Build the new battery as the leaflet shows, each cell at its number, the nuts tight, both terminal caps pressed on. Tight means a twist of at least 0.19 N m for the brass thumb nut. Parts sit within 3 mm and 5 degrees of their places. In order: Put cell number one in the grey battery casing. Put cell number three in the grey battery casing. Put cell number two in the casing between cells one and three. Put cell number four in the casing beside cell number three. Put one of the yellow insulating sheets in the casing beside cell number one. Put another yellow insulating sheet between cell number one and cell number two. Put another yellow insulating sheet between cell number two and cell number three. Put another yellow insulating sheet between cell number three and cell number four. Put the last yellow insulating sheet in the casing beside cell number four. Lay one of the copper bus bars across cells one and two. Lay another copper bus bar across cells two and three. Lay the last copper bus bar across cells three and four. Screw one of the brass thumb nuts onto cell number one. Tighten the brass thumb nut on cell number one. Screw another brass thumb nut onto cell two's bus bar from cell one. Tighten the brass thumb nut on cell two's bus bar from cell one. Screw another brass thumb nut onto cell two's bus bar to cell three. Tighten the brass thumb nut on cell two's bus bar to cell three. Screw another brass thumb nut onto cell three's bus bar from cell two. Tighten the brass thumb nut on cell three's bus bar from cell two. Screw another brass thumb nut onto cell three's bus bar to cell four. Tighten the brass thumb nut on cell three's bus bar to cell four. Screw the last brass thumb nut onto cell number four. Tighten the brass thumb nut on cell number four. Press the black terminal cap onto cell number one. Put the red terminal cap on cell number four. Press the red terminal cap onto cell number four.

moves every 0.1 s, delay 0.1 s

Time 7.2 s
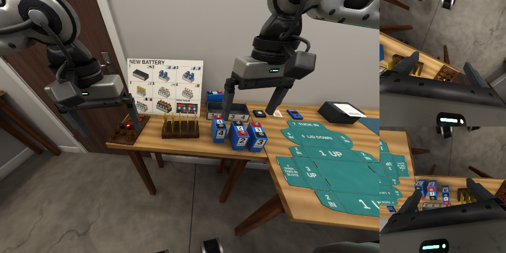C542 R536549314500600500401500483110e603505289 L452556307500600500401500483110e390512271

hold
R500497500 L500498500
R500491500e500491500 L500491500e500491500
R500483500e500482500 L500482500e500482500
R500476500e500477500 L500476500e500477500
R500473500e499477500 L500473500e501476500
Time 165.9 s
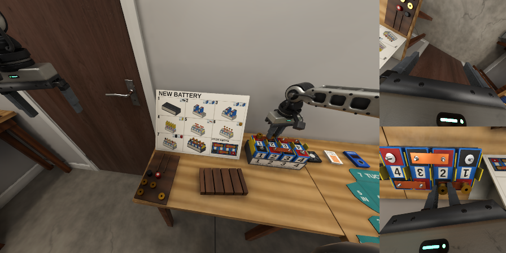C542 R593606348500600500400500499022e615530283 L402556327500600500401500483110e381518260

R500501500501561500500e500498499
R500501500501561500500
R500501500500560500500
R500501500500560500500
R500501500500561500500
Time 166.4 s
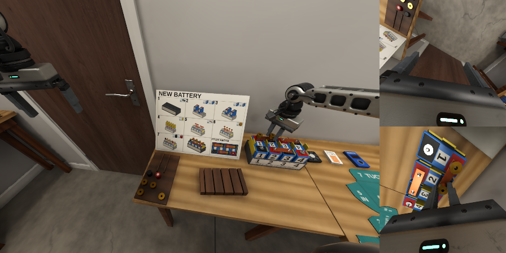C542 R593606348500600500454500589022e615530282 L402556327500600500401500483110e381518260

R500501500500561500500e499498500
R500501500500560500500
R500501499500560500500
R500501499500560500500
R500501499500560500500e499498501
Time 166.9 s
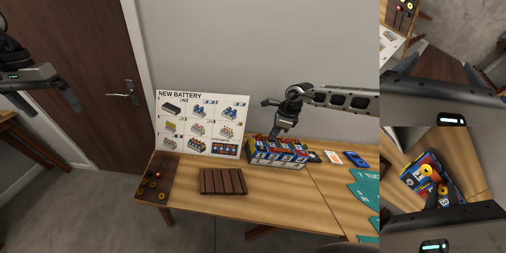C542 R593606348500600500560500580022e615529282 L402556327500600500401500483110e381518260

R500501499500561500500
R500501499500561500500
R500501499500560500500
R500501499500560500500e499497501
R499501499500561500500
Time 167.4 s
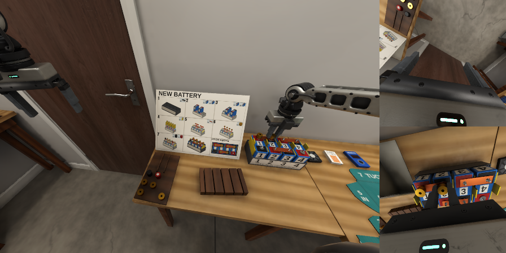C542 R593606348500600500598500482022e615529282 L402556327500600500401500483110e381518260

R499501499500561500500
R499501499500560500500
R499501499500560500500
R499501499500560500500
R499501499500560500500e498497503
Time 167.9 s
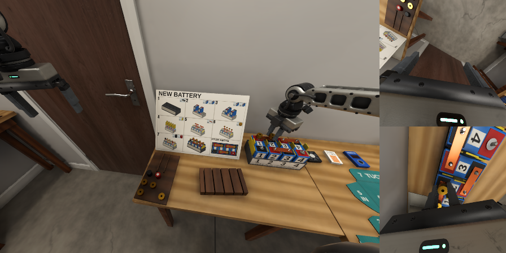C542 R593606348500600500527500404022e615529282 L402556327500600500401500483110e381518260

R499501499500560500500
R499501500500560500500
R499501500499552500510
R499501500500511500500
R499501500500467500500
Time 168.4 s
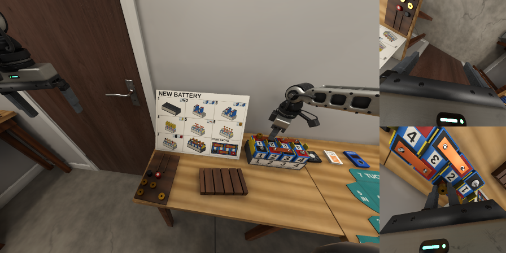C542 R593606348500600500429500430023e615528283 L402556327500600500401500483110e381518260

R500499500500444500500
R500499500500440500500e499498501
R500500500500440500500
R500499501500440500500
R500499500500439500500
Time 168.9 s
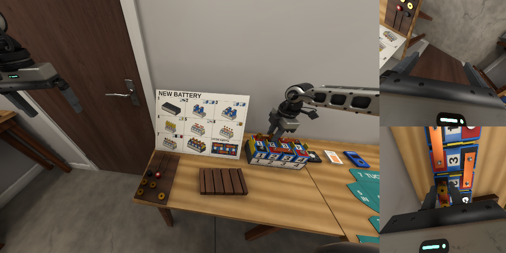C542 R593606348500600500508500400032e615528283 L402556327500600500401500483110e381518260

R500500500500439500500
R500500500500440500500
R501500500500440500500e499497501
R501500500500440500500
R500499500500440500500
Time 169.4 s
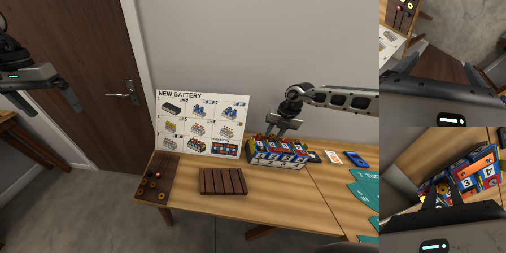C542 R593606348500600500593500463032e615529283 L402556327500600500401500483110e381518260

R500500500500440500500
R500500500500439500500
R500499500500439500500
R500500500500440500500
R500500500500440500500e499498500
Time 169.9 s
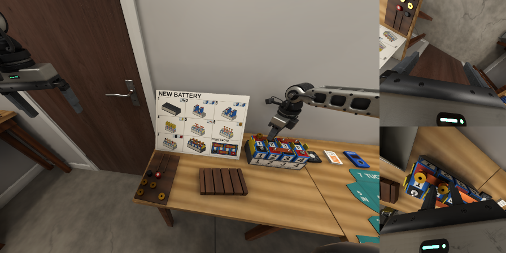C542 R593606348500600500574500568032e615530282 L402556327500600500401500483110e381518260

R500500500500440500500
R499499500500440500500
R500499500499440500500
R501500500499439500500
R500500500500439500500e500500500
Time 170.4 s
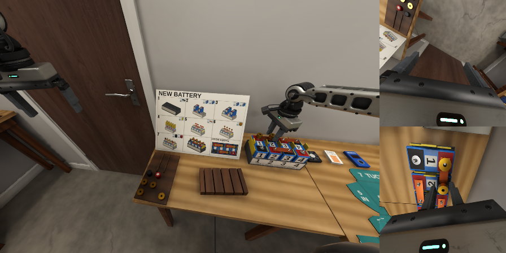C542 R593605348500600500473500596032e615530282 L402556327500600500401500483110e381518260

R500500500500440500500
R500499500500440500500
R500500500500440500500
R500500500500444500500e499498500
R500500500500464500500
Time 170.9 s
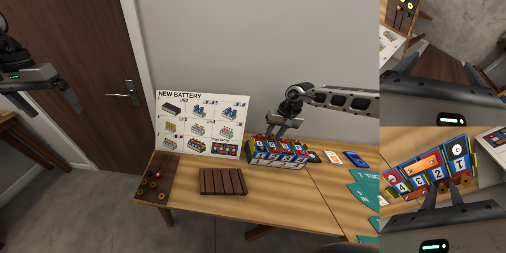C542 R593605348500600500402500518032e616530282 L402556327500600500401500483110e381518260

hold
R500500500500498500500
hold
R500500500500504500481
R500500500500525500500
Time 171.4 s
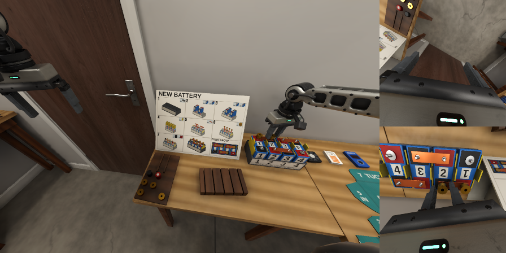C542 R593606348500600500401500486032e615530282 L402556327500600500401500483110e381518260

R500500500500547500500
R500500500500558500500
R500500500500560500500
R500500500500561500500e499498500
R500500500500561500500
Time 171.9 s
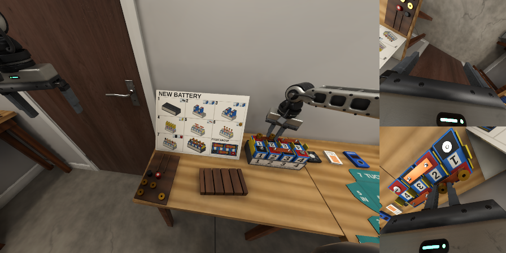C542 R593606348500600500420500561022e615531282 L402556327500600500401500483110e381518260

R500500500500560500500
R500500500500560500500
R500500500500560500500e500497500 Le500500499
R500500500500560500500
R500500500500561500500
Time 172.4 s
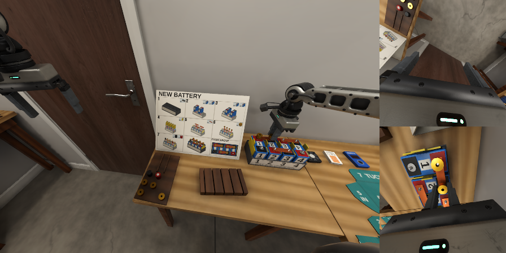C542 R593606348500600500519500598022e615530282 L402556327500600500401500483110e381518260

R500500500500561500500
R500500500500560500500e499498501
R500500500500560500500
R500500500500561499500
R500500500500561499500
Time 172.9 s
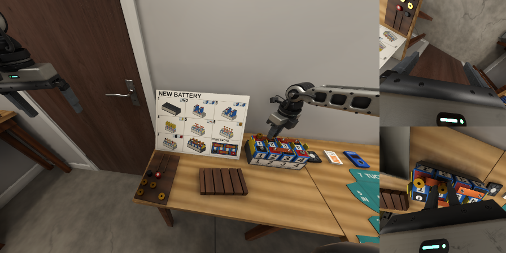C542 R593605348500600500597500526022e615529283 L402556327500600500401500483110e381517260

R500500500500560500500
R500500499500560500500e499497501
R500500500500560500500
R500500500500560500500
R500500500500561500500
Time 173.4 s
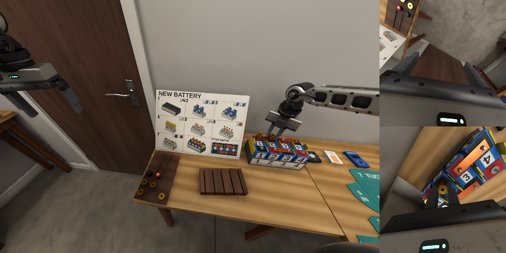C542 R593605348500600500566500425022e615528283 L402556327500600500401500483110e381517260

R500500500500561500500
R500500500500560500500e499497501
R500500500500560500500
R500500500500560500500
R500500500500552500510
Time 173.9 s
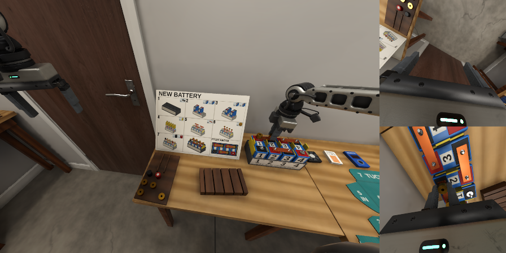C542 R593606348500600500462500408022e615528283 L402556327500600500401500483110e381517260

R500500500499511500500
R500500500499467500500
R499500500500445500500e500499499
R500500499500440500500
R500500500500439500500
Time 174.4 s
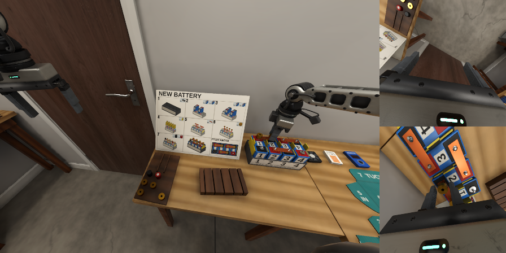C542 R593606348500600500464500407032e615528283 L402556327500600500401500483110e381517260

R500500500500439500500
R500500500500440500500e500498499
R500500500500440500500
R500500500500440500500
R500500500500440500500
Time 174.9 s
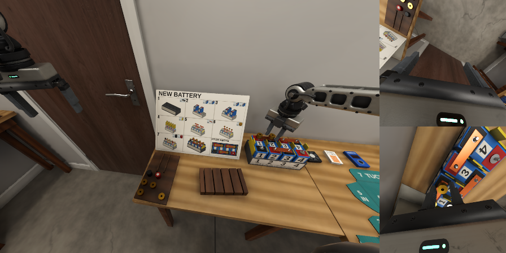C542 R593605348500600500568500427032e615528283 L402556327500600500401500483110e381517260

R500500500500440500500
R500500500500439500500e500498499
R500500500500439500500
R500500501500440501500
R500501500499440500500
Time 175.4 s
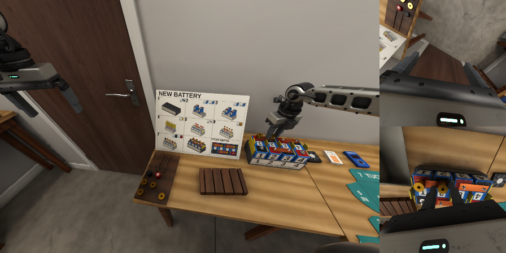C542 R593605348500600500596500529032e615529282 L402556327500600500401500483110e381517260

R500500500500440500500
R500500500500440500500
R501500500500440500500e499499501
R500500500500439500500
R500499500500439500500
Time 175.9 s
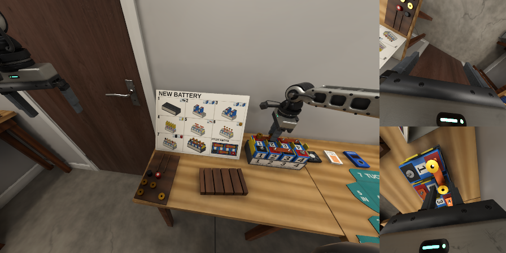C542 R593606348500600500517500599032e615530282 L402556327500600500401500483110e381517260

R500500499500440500500
R500500500500440500500
R500500500499440500500e499499501
R500500500499440500500
R500500500500440500500
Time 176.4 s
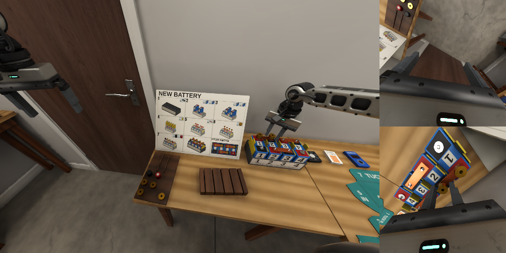C542 R593606348500600500419500558032e615530282 L402556327500600500401500483110e381517260

R500501500500443500500
R500500500500464500500
R500500500500487500500
hold
hold
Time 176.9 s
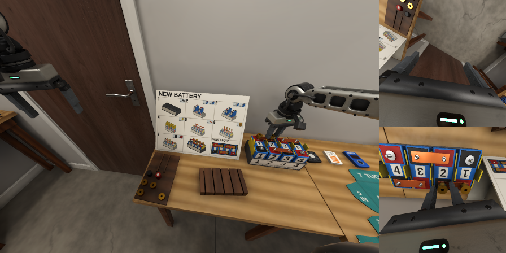C542 R593606348500600500401500486032e616531282 L402557327500600500401500483110e381518260

hold
hold
hold
R501500500
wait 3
R500500500500524500481e499496501 Le500500499
R500500500500549500500
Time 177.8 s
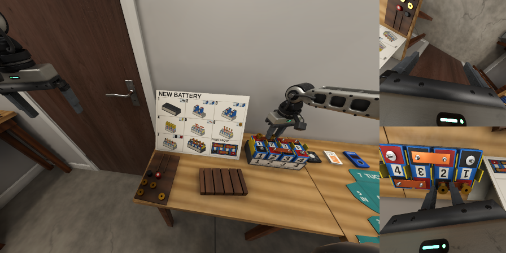C542 R593606348500600500401500486032e616531282 L402557327500600500401500483110e381518260

R499500501500559500500
R500500501500560500500
R501500501501561500500
R501500501501561500500e500498499
R501500500500560500500
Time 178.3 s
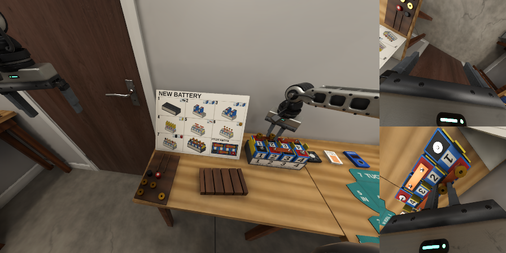C542 R593606348500600500436500577022e615530282 L402556327500600500401500483110e381517260

R501500500500560500500
R501500500500561500500
R501500500500561499500e499497500
R501500500500560499500
R501500499500560500500
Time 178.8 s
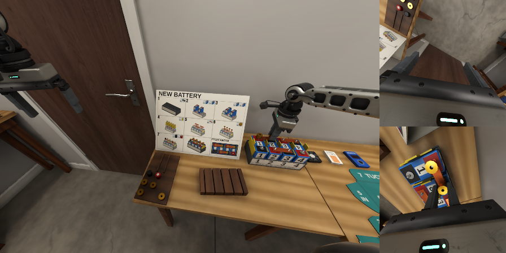C542 R593606348500600500541500591022e615530283 L402556327500600500401500483110e381517260

R501500499500561500500
R501500499500561499500
R501500499500560499500e499496500
R501500499500560500500
R500500499500561500500
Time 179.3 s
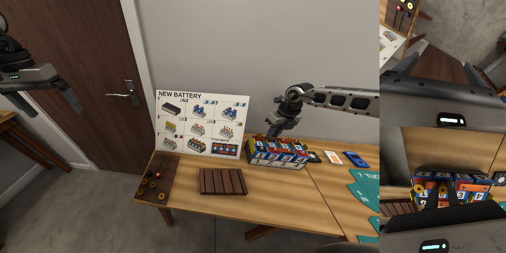C542 R593606348500600500600500504022e615529282 L402556327500600500401500483110e381517260

R500500499499561500500
R500500499499560500500
R500500499500560500500
R500500499500560500500e499497501
R500500499500560500500 Le500504501
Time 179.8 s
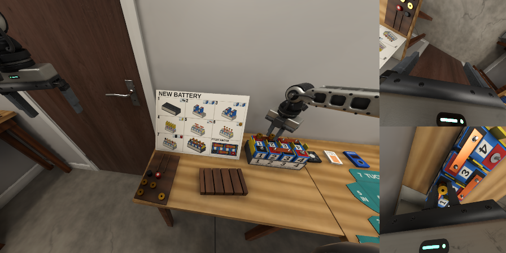C542 R593606348500600500548500412022e615529282 L402556327500600500401500483110e381517260

R499500499500560500500
R499500500500561500500
R499500500500561500500e499497501
R500500500500552500510
R500500500500511500500
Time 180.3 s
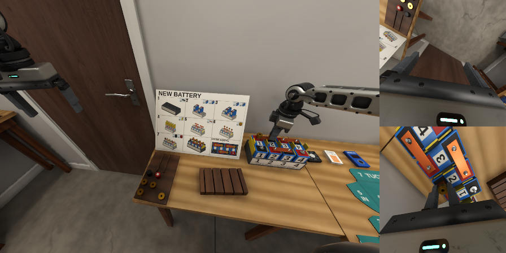C542 R593606348500600500442500418022e615528283 L402556327500600500401500483110e381518260

R500500500500467500500
R500500500500444500500
R500500500500440500500
R500500500500440500500e499499501
R500499500500439500500
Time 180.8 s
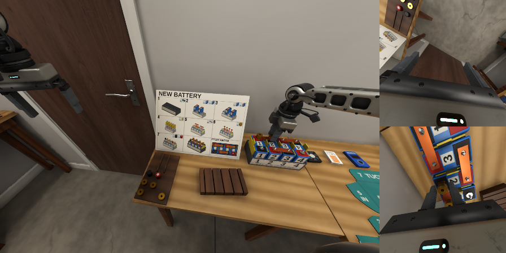C542 R593606348500600500486500401032e615529282 L402556327500600500401500483110e381518260

R500499501500439500500
R500500500500440500500
R500500500500440500500
R500500500500440500500e499498501
R500500500500440500500
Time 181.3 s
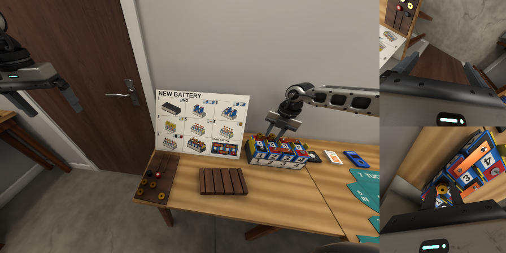C542 R593606348500600500583500444032e615529282 L402556327500600500401500483110e381518260

R500500500500439500500
R500501499500439500500
R500500500500440500500
R500500500500440500500
R500500500500440500500e499499501
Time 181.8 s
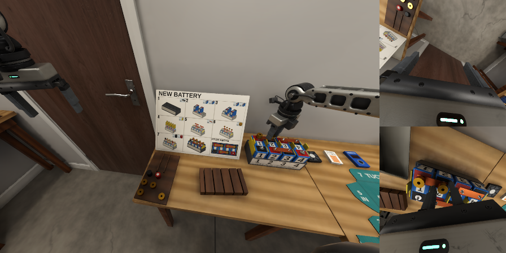C542 R593606348500600500587500549032e615530282 L402556327500600500401500483110e381518260

R500500500500440500500
R500499501500439500500
R501500500500439500500
R501500500500440500500e500500500
R500500500499440500500
